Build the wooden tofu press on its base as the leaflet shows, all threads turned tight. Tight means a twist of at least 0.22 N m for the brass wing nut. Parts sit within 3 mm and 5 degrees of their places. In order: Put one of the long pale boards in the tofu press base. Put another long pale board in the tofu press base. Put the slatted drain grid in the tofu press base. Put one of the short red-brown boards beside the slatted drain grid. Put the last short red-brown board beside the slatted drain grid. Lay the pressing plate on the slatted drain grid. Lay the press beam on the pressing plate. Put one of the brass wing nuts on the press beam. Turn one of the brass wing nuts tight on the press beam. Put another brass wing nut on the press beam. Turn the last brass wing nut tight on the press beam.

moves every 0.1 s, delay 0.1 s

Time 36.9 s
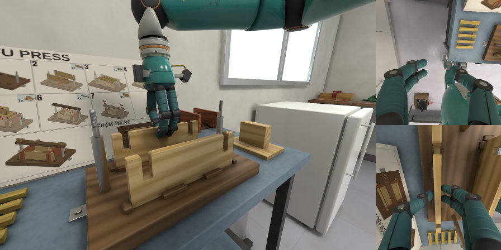C515 R482524329504600496561494421011t500484645i512513646m488512646e554460338 L408477248500600499581500559044t500531646i512470647m488470647e376445185 E464515

Rt500496501m500507501
hold
hold
R500491500t500491500i500510500m500510500
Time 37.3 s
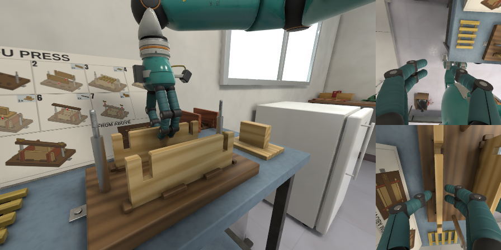C515 R482524329504600496560494421025t500478645i512520646m488520646e554460338 L408477248500600499581500559044t500531646i512470647m488470647e376445185 E464515

R500474499t500483500i500518500m500518500
R497462493t500476500i500525500m500524500 L500501499
R491459482t500474500i500527500m500527500
R484471469t500473500i500528500m500528500 L499500500
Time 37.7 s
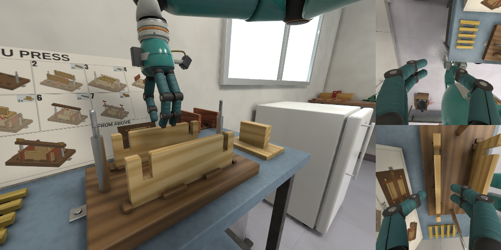C515 R482514328504600496560494421056t500463646i512536647m488536647e554456337 L408477247500600499581500559044t500531646i512470647m488470647e376445185 E464515

R479491458501500500500t500472500i500525500m500525500e472492499
R476506454t500480500i500521499m500521499e465496498
R473513454501500501500
R469516456t500496499
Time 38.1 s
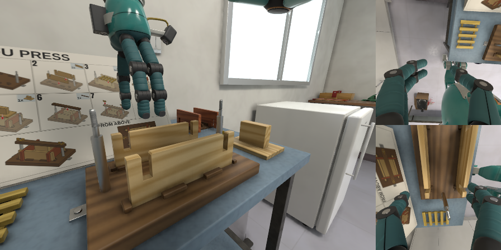C515 R474508311504600497560495421122t500429646i512568647m488568647e542452337 L408477248500600499581500559044t500531646i512470647m488470647e376445185 E464515

R465517460500501501500 L500501500
R460517466
R457517471500500501500t500499500
R454516476
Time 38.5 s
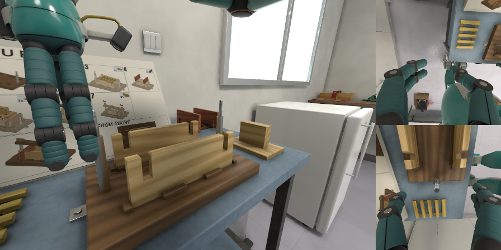C515 R459515294503600498560496420126t500426645i512574646m488574646e521455333 L408477247500600499581500559044t500531646i512470647m488470647e376445185 E464515

R451516480501500501500
R452517483
R455519485501500502500
R466522489
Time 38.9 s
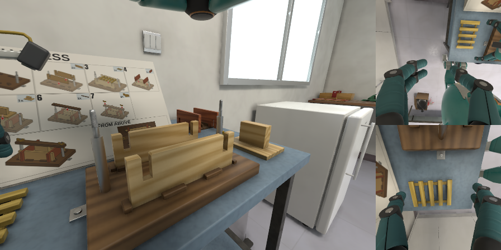C515 R438522285503600498560497420126t500425646i512574646m488574646e501460323 L408477247500600499581500559044t500531646i512470647m488470647e376445185 E464515

R481526494
R493521498
R498510500
hold
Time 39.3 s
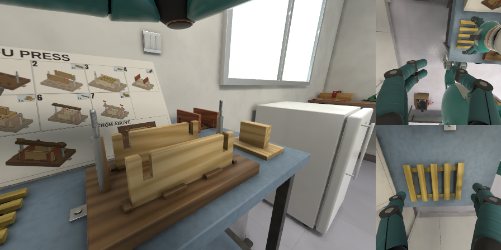C515 R428532281502600499560498420126t500425646i512574646m488574646e493466316 L408477248500600499581500559044t500531646i512470647m488470647e376445185 E464515

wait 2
Rt500498499i500502500m500501500
Rt500491495i500509496m500509496
Rt500482488i500518490m500519490
Rt500477483i500523485m500524485
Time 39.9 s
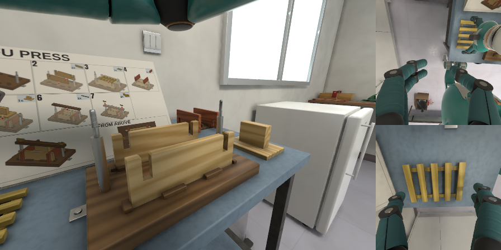C515 R428532281501600499560498420126t500422644i512577645m488577645e493466317 L408477247500600499581500559044t500531646i512470647m488470647e376445185 E464515

Rt500481485i500520486m500520486
Rt500489490
hold
hold
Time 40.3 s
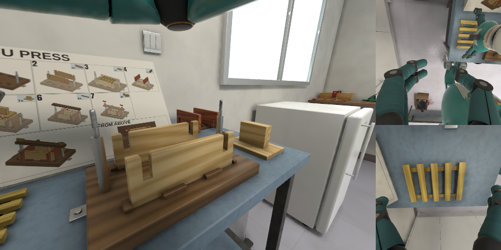C515 R428532281501600499560498420126t500399627i512600630m488601630e493466317 L408477247500600499581500559044t500531646i512470647m488470647e376445185 E464515

hold
R501506505t500508507i500491505m500490505
R502512509500501500500t500512510i500487508m500487508
R502511507t500512510i500488507m500488507
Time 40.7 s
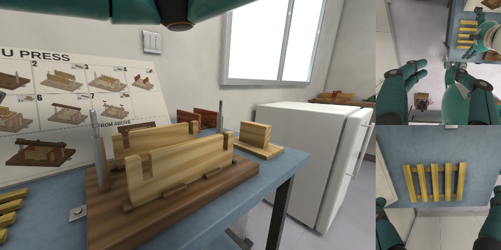C515 R428533282501600499560498420126t500399627i512600630m488600630e493467317 L408477247500600499581500559044t500531646i512470647m488470647e376445185 E464515

R501507502t500505504i500498501m500498501
R501506500t500503502i500497501m500497502
R500507500t500502502i500496503m500496503
R500506500t500503503i500495504m500495504
